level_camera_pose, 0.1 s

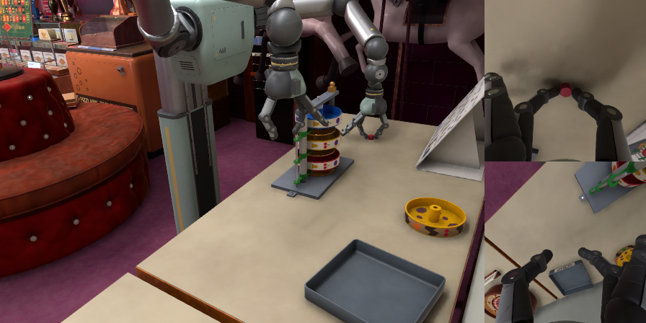R 81 338 868, -1 100 0, 91 1 41, 41, tips 0 -30 145, 23 102 129, 0 29 147, -23 98 133. L 447 566 1356, 0 100 -1, 97 -1 -25, 18, tips 0 20 145, 23 -98 133, 0 -16 146, -23 -101 130. Base. Camera 1385, -3 43 90, 100 6 0
R520585467499600500591501541041t500500500i500500500m500500500r500500500 L612642589500600499597499475018t500500500i500500500m500500500r500500500 B500500500

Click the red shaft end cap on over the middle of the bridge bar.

Rt500500499r500504496 L612642589500600499597499475001t500496500i500495496m500505499r500498499
